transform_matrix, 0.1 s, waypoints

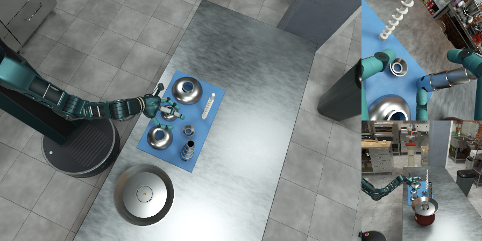R 628 289 1069, 83 34 -44, 48 -84 26, 84, tips 0 -51 153, 43 25 153, -43 25 153. Base. Camera 802 -28 2019, -15 31 -94, 82 58 6
matrix: 0.280 0.475 0.834 0.628 0.421 -0.842 0.338 0.289 0.863 0.256 -0.436 1.069; gripper: 0.084; thumb: 0.000 -0.051 0.153; index: 0.043 0.025 0.153; middle: -0.043 0.025 0.153
base: 0.000 0.000 0.000

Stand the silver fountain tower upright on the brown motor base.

matrix: 0.220 0.383 0.897 0.643 0.323 -0.896 0.303 0.264 0.920 0.223 -0.321 1.077
